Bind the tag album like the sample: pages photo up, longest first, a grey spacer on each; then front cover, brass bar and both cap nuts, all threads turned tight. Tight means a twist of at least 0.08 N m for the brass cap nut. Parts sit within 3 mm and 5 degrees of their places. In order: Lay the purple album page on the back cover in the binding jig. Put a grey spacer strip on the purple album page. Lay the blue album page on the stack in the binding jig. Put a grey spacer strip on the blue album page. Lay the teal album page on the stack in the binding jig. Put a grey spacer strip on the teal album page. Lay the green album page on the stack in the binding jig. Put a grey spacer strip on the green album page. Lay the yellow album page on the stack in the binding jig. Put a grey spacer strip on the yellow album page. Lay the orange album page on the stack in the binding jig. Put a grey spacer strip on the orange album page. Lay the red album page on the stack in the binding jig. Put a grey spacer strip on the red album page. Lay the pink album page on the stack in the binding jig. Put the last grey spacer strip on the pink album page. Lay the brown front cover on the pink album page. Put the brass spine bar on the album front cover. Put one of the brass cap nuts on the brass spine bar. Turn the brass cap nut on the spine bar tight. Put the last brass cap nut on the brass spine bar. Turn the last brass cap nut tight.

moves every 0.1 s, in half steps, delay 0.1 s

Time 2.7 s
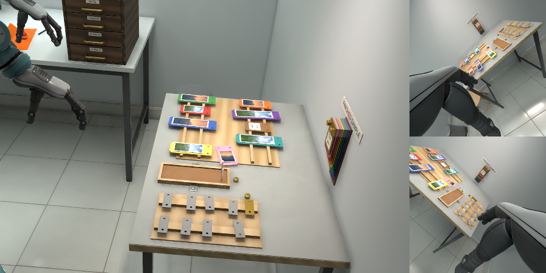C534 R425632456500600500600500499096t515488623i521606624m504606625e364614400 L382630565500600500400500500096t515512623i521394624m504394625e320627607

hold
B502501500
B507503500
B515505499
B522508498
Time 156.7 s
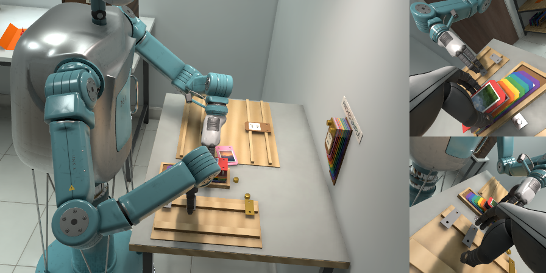C534 R505689460500600500503500600065t515507625i521587625m504587625e447662406 L515686496500600500504500600055t514488624i521418625m504417625e499666582

L499504502
L500506500
L500506500
L500504500
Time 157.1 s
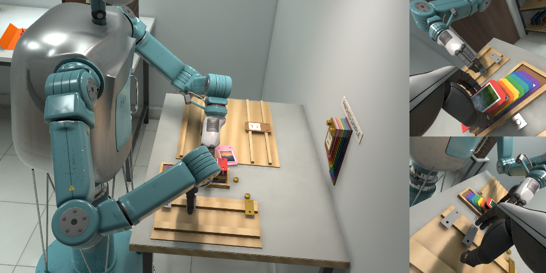C534 R505689460500600500503500600065t515507625i521587625m504587625e447662406 L515687496500600500504500600055t515488625i521418625m504417625e499667583

hold
hold
L500504500
L500508500
L500514500
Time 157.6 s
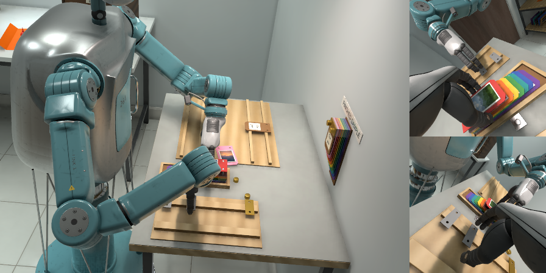C534 R505689460500600500503500600065t515507625i521587625m504587625e447662406 L515687496500600500504500600055t515488625i521418625m504417625e498667583

L500516500
L500514500
L500510500t501497500i500502500
L500506500t500499500i500501500
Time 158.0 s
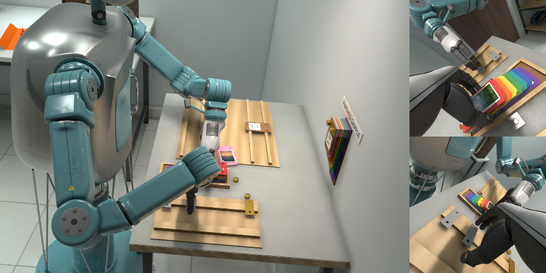C534 R505689460500600500503500600065t515507625i521587625m504587625e447662406 L515690496500600500504500600055t515488625i521418625m504417625e498668583

Lt500501500i500499500m500499500
Lt500502500m500498500
Lt500502500i500498500m500497500
Lt500503500i500497500m500497500
Lt500503500i500497500
Lt500503500i500497500
L500498500m500499500
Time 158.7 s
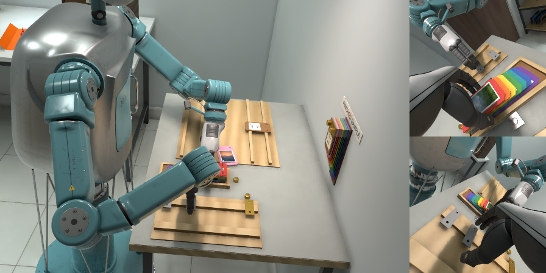C534 R505689460500600500503500600065t515507625i521587625m504587625e447662406 L515691496500600500504500600063t515492625i521415625m504414625e497668583

L500486500
L500470500500498500500
L502454501500494500500
L504448509500484500500
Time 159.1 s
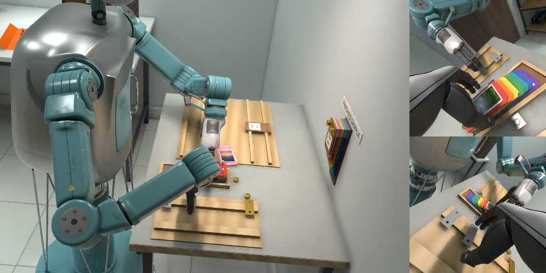C534 R505689460500600500503500600065t515507625i521587625m504587625e447662406 L515687496500600500502500600065t515493625i521413625m504413625e498667583

L518462533500460500500
L528482558502438501500
L535496571502428501500e490510557
L536500572500426500500e493502559
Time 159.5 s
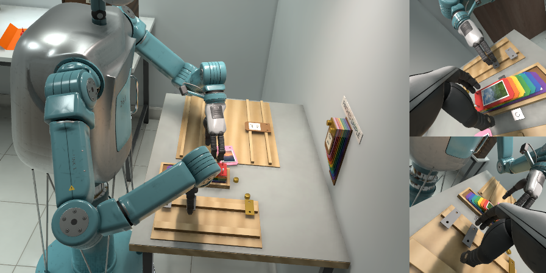C534 R505689460500600500503500600065t515507625i521587625m504587625e447662406 L520680505500600500469500595065t515493625i521413625m504413625e499667587

L535502571500426500500e490504550
L535500571500426500500
L536500572500426500500
L535504571500426500500
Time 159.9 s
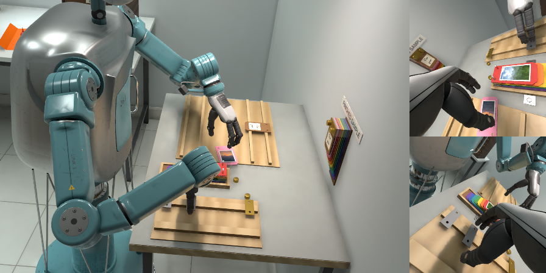C534 R505689460500600500503500600065t515507625i521587625m504587625e447662407 L527680521500600499423500564065t515493625i521413625m504413625e497668598

L531518562502426501500
L526532547502426501500
L514542527502426501500
L503544506502430501500
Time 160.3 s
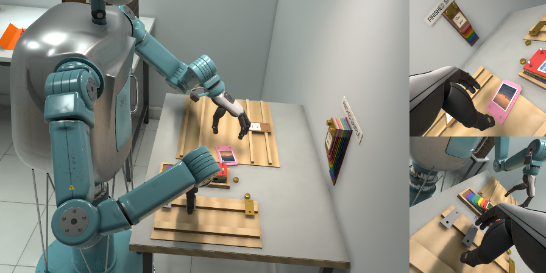C534 R505689460500600500503500600065t515507625i521587625m504587625e447662407 L534685533500600499401500514065t515493625i521413625m504413625e493672599

L499534497501454498500
L499522497501480498500
L498512499
hold
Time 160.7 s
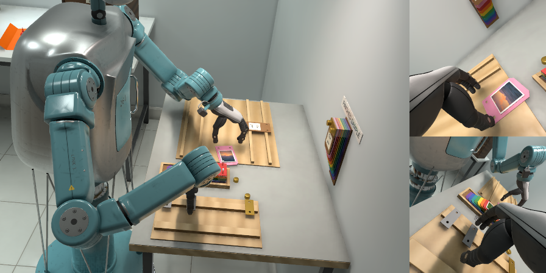C534 R505689460500600500503500600065t515507625i521587625m504587625e447662407 L534691533500600499401500485065t515493625i521413625m504413625e490676593

L501500498500500500500
L500500500
R501500503
R502500517500502500500
R502504529
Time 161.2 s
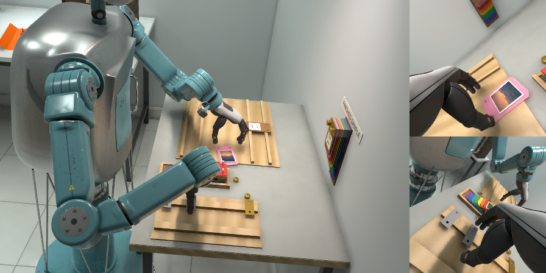C534 R505689460500600500503500600065t515507625i521587625m504587625e447662407 L534691533500600499401500485065t515493625i521413625m504413625e490676592

R501520526
R501532514
R500532504
R500522500
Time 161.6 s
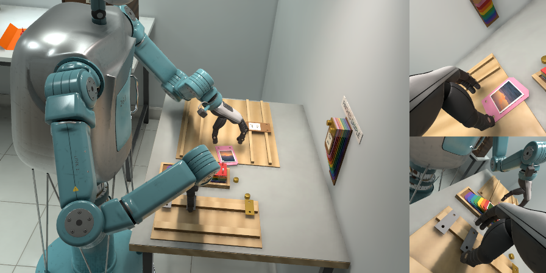C534 R505693465499600500504500600065t515507625i521587625m504587625e448665409 L534691533500600499401500485065t515493625i521413625m504413625e490676592

R500512500
hold
hold
Rt500502500i500497500m500497500
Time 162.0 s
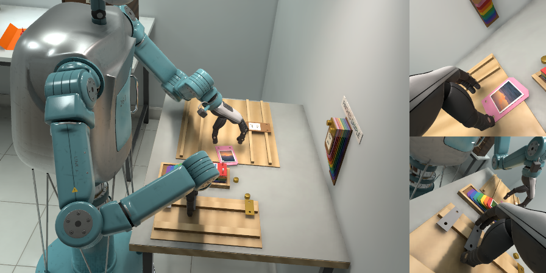C534 R505696465500600500504500600065t515507625i521587625m504587625e447666409 L534691533500600499401500485065t515493625i521413625m504413625e490676592

Rt500504500i500495500m500495500
Rt500504500i500495500m500495500
Rt500504500i500495500m500495500
Rt500504500
Rt499500500i500499500m500499500
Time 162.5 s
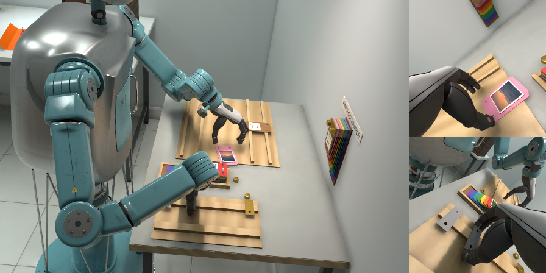C534 R505696465500600500504500600056t516510625i521581625m504581626e447666409 L534691533500600499401500485065t515493625i521413625m504413625e490676592

Rt500503500i500498500
hold
R500498500t500504500m500498500
R500488500i500498500
R501478503t500504500
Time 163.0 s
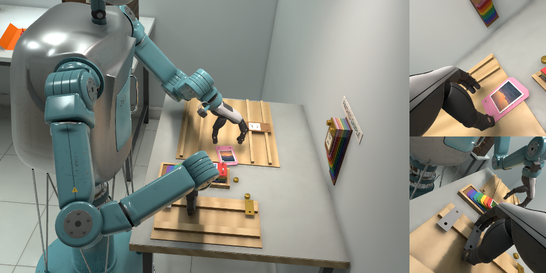C534 R505696465500600500504500600056t515510625i521581625m504581626e447666409 L534691533500600499401500485065t515493625i521413625m504413625e490676592

R507466511
R519458523
R534456545
R545462561
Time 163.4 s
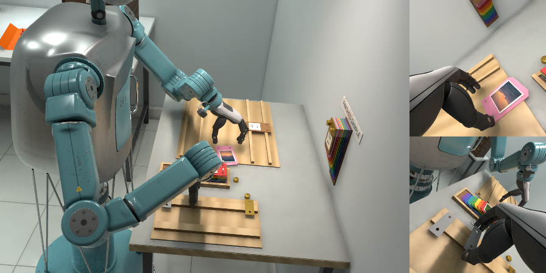C534 R507689467500600500504500600055t515511625i521581625m504581626e452665410 L534691533500600500401500485065t515493625i521413625m504413625e490676592

R551468571
R553474575
R552484574
R549494570
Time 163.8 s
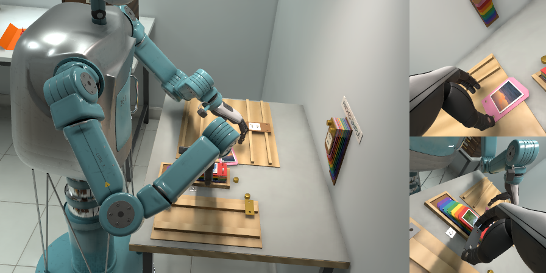C534 R517682482499600500504500600055t515511625i521581625m504581626e469666421 L534691533500600500401500485065t515493625i521413625m504413625e490676592

R540502558
R530508543
R518514524
R507514509
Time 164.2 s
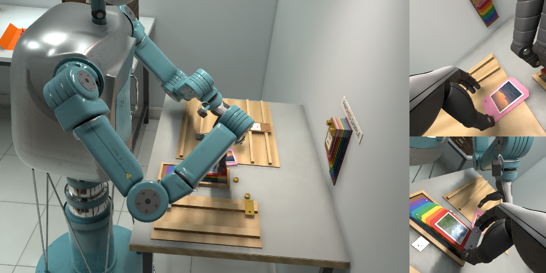C534 R526682494499600500504500600055t515511625i521581625m504581626e480666431 L534691533500600500401500485065t515493625i521413625m504413625e490676592

R500510500
hold
hold
hold
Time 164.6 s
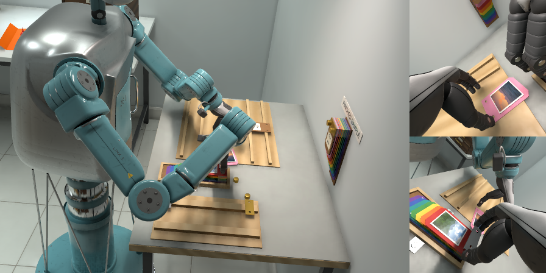C534 R527684496500600500504500600055t515511625i521581625m504581626e480667432 L534691533500600499401500485065t515493625i521413625m504413625e490676592

R500502500
R502504501
R502506501
R500506500
hold
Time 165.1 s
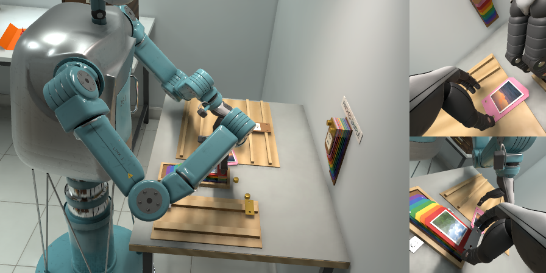C534 R527685496500600500504500600055t515511625i521581625m504581626e479667432 L534691533500600499401500485065t515493625i521413625m504413625e490676592

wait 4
R500502500t501504500
hold
R500504500
R500504500
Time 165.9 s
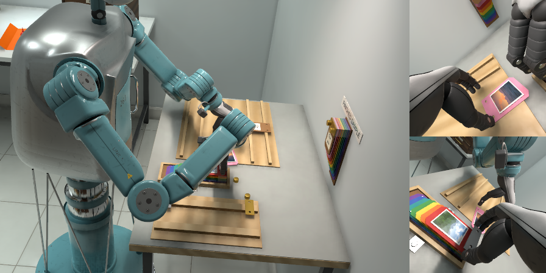C534 R527686496500600500504500600055t516511625i521581625m504581626e479667432 L534691533500600499401500485065t515493625i521413625m504413625e490676592

hold
hold
hold
R500504500
R500508500
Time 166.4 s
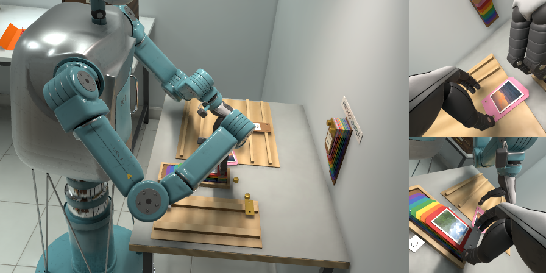C534 R527686496500600500504500600055t516511625i521581625m504581626e479667432 L534691533500600499401500485065t515493625i521413625m504413625e490676592

R500512500
R500514500
R500514500
R500512500t500503500
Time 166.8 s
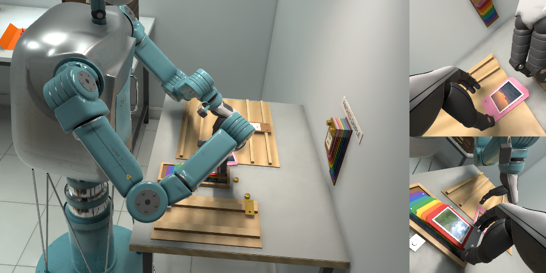C534 R527688496500600500504500600055t516511625i521581625m504581626e478668432 L534691533500600499401500485065t515493625i521413625m504413625e490676592

Rt500501500i500499500m500499500
R500502500t500499500i500501500m500501500
Rt500498500i500502500m500502500
Rt500498500i500503500m500503500
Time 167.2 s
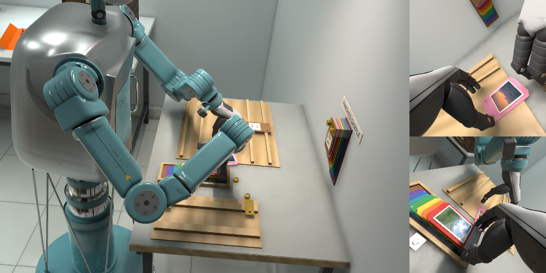C534 R527690496500600500504500600057t516510625i521581625m504581626e478669432 L534691533500600499401500485065t515493625i521413625m504413625e490676592

Rt500497500i500503500m500503500
Ri500504500m500505500
hold
R500498500m500502500
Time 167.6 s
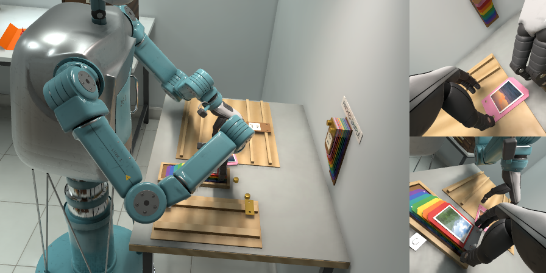C534 R527690496500600500504500600063t516507625i521585625m504586626e478669432 L534691533500600499401500485065t515493625i521413625m504413625e490676592

R500484500
R498466499t499500500
R492452493
R480450483
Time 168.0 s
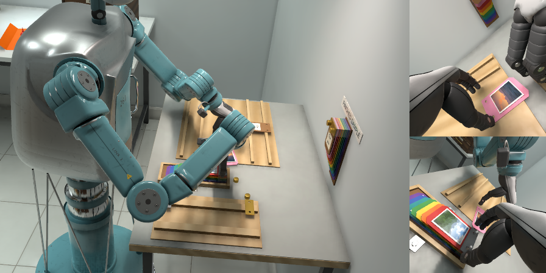C534 R527685495500600500504500600065t515507625i521586625m504587626e479668432 L534691533500600499401500485065t515493625i521413625m504413625e490676592

R456468468e476500470
R436490451
R425504442
R424510439
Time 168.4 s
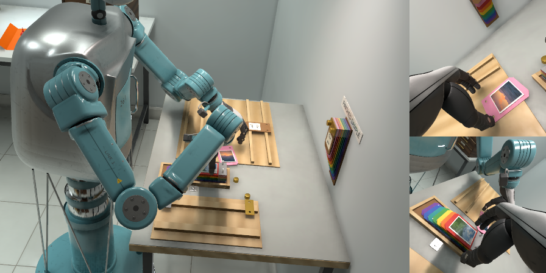C534 R517680487500600500505500600065t515507625i521586625m504587626e474667425 L534691533500600499401500485065t515493625i521413625m504413625e490676592

R425516442
R428520444
R430522445
R434522447e406478454
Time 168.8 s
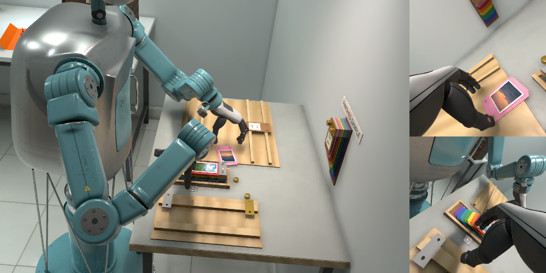C534 R501683475500600500504500600065t515507625i521586625m504587626e455666412 L534691533500600499401500485065t515493625i521413625m504413625e490676592

R444520458
R458518469
R476518481
R489518491500502500500
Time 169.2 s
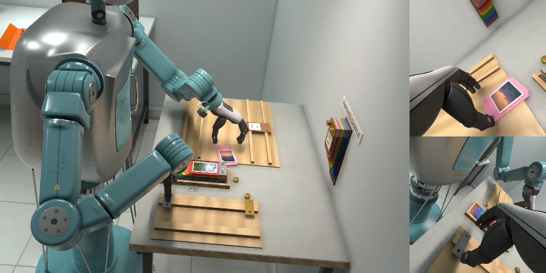C534 R490687467500600500504500600065t515507625i521586625m504587626e438661404 L534691533500600499401500485065t515493625i521413625m504413625e490676592

R498512496
hold
hold
hold
L499500486
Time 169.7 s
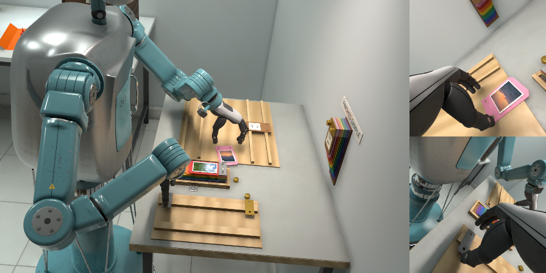C534 R489689466500600500505500600065t515507625i521586625m504587626e434660404 L534691533500600499401500485065t515493625i521413625m504413625e490676592

L499500469
L499502453e513492461
L500506449502500501500e511490458
L500518465
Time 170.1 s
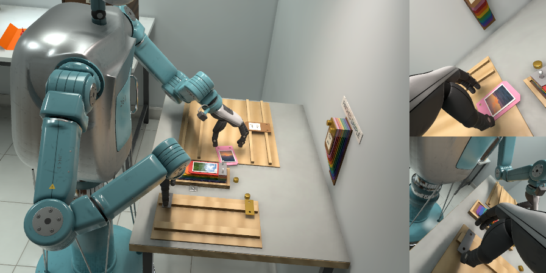C534 R489689466500600500505500600065t515507625i521586625m504587626e435660404 L533691527500600500401500485065t515493625i521413625m504413625e491675587

L499530486
L499530497
L500520500
L500510500
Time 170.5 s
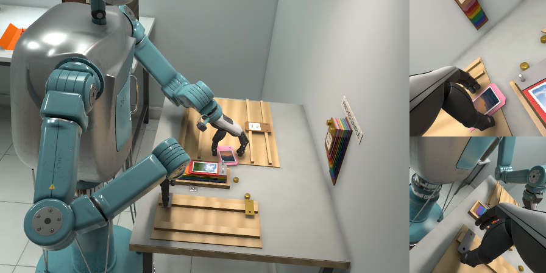C534 R489689466500600500505500600065t515507625i521586625m504587626e434660404 L533696523499600500401500485065t515493625i521413625m504413625e490676584

hold
hold
Lt500495500i500506500m500505501
Lt500489500i500512500m500511501
Li500512500m500512500
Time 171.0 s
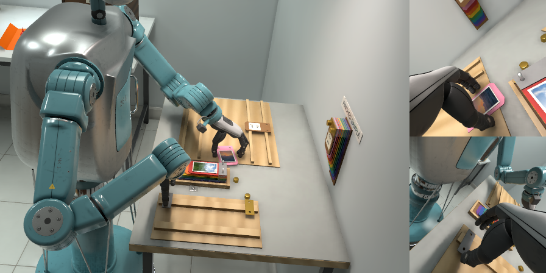C534 R489689466500600500505500600065t515507625i521586625m504587626e434660404 L534697522500600500401500485064t515493625i521414625m504414625e490676584

Lt500490500i500505500m500511500
Lt501497500i500504500
Lt501497500
Lt501496500
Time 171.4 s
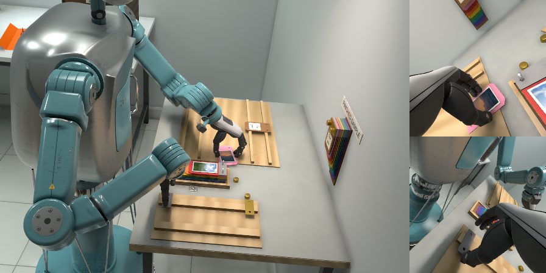C534 R489689466500600500505500600065t515507625i521586625m504587626e434660404 L534697522500600500401500485045t515484625i521425625m504425625e490676584

hold
Lt501495499i500503499
Lt501493499i500505499m500503499
L499504502
L499498502t500493499m500504499
L499490502t500492499i500505500
L500478500
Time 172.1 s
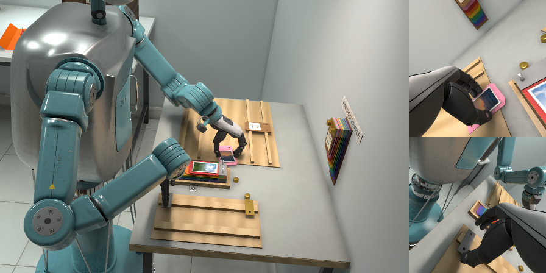C534 R489689466500600500505500600065t515507625i521586625m504587626e434660404 L533697523500600500401500485041t515483624i521427625m504425625e490676584

L500478500t501494499m500502500
L500488500t500503501i500495501m500498501
hold
hold
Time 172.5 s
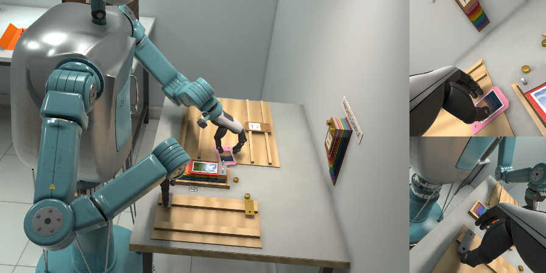C534 R489689466500600500505500600065t515507625i521586625m504587626e434660404 L533693523500600500401500485030t515475624i521431625m504428625e491675583

hold
Li500501500m500501500
L496500500t500505500i500495500m500496500
L493500500t500510500i500490500m500490500
L495502501m500491500
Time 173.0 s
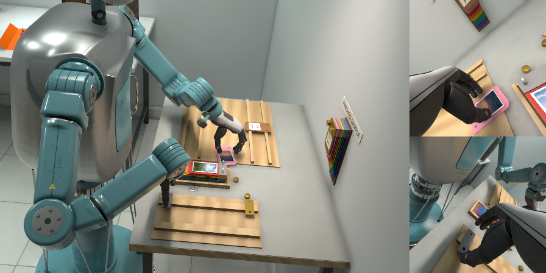C534 R489689466500600500505500600065t515507625i521586625m504587626e434660404 L533693523500600500401500485038t515480625i521426626m504426625e491675583

L497504501
L500508500
L500512500
L500514500
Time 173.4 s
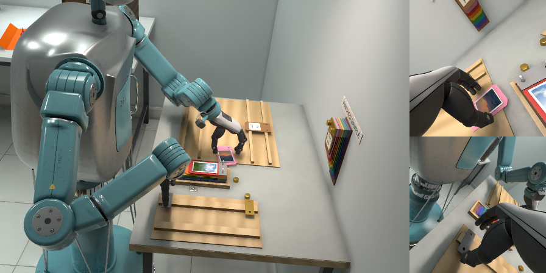C534 R489689466500600500505500600065t515507625i521586625m504587626e434660404 L532694523500600500401500485056t515489625i521417626m504417626e490675583

L500514500
L500512500
L500510500
hold
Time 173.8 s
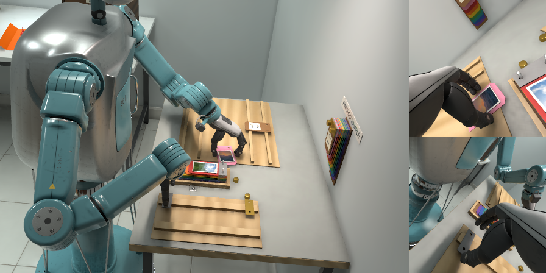C534 R489689466500600500505500600065t515507625i521586625m504587626e434660404 L532697523500600500401500485056t515489625i521417626m504417626e489676584

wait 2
Lt500496500i500502500m501503500
L500502500t500494500i500508500m500505500
Li500509500
Lt500495500i500505500m500505500
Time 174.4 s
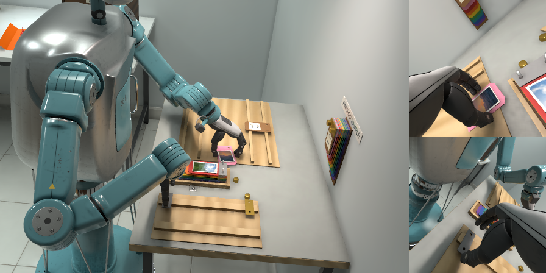C534 R489689466500600500505500600065t515507625i521586625m504587626e434660404 L532697523500600500401500485052t515486625i521419626m504420625e489676584

Lt500496500i500505500m500505500
Lt500496500
Lt500497499i500505499m500501499
Lt500494499i500505499m500502499
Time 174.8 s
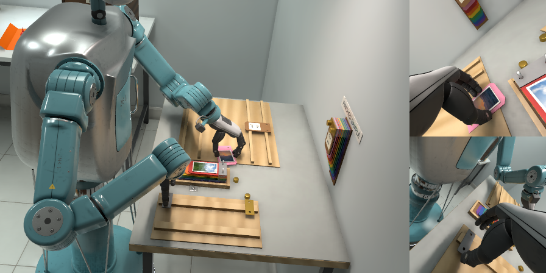C534 R489689466500600500505500600065t515507625i521586625m504587626e434660404 L533697523500600500401500485043t515482625i521425626m504424626e489676584

hold
Lt501493499i500505499m500503500
Lt501492499i500506499m500504500
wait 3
L500500500
L500498500
L500496500
L500492500
L500492500
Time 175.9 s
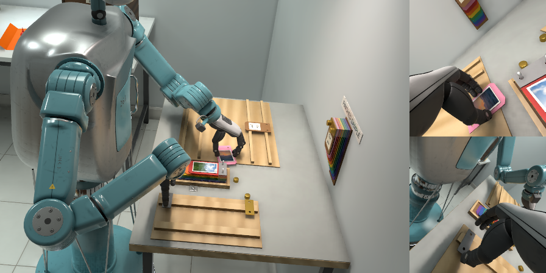C534 R489689466500600500505500600065t515507625i521586625m504587626e434660404 L533696523500600500401500485041t515482624i521427625m504424626e489676584

L498494499
hold
hold
hold
L500492500
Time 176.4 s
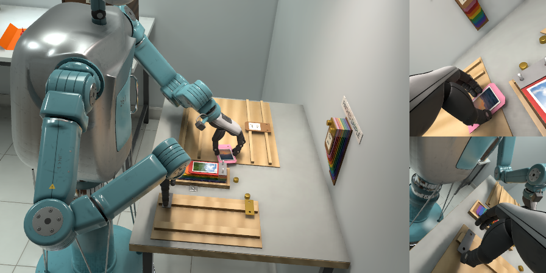C534 R489689466500600500505500600065t515507625i521586625m504587626e434660404 L532695523500600500401500485041t515482624i521427625m504424626e490676584

L500484500
L500474500e516486500
L500468500500502500500e539464513
L502468501500508500500e541460521
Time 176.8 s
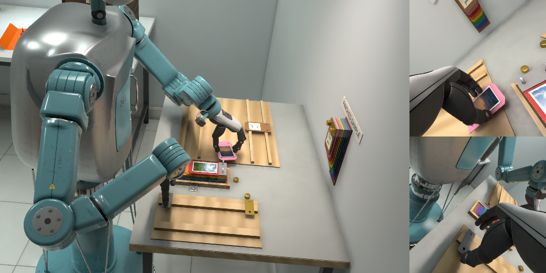C534 R489689466500600500505500600065t515507625i521586625m504587626e434660404 L532691522500600500401500486041t515482624i521427625m504425626e491675583

L502470501500518500500e532466525
L500464500500538500500e536456542
L498460496500554500500e538448554
L490466485500562500500e526460543
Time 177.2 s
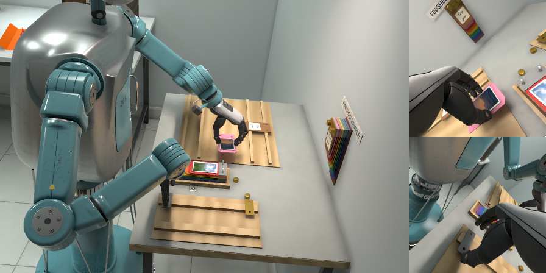C534 R489689466500600501505499600065t515507625i521586625m504587626e434660404 L532683522500600500400500506041t515482624i521427625m504425626e500666589

L481476468500564500500
L474486457499564502500
L472496453499564502500
L472502453500564500500
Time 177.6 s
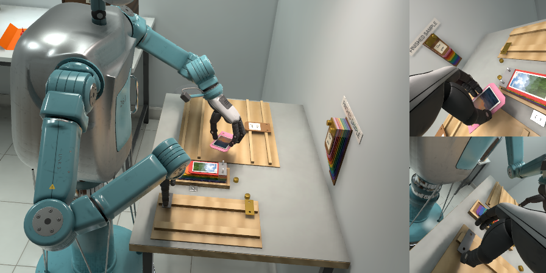C534 R489689466500600501505499600065t515507625i521586625m504587626e435660404 L528679515500600500414500551041t515482624i521427625m504425626e503659595

L473502452500564500500
L473502452500564500500
L472502453500566500500
L473502454500566500500
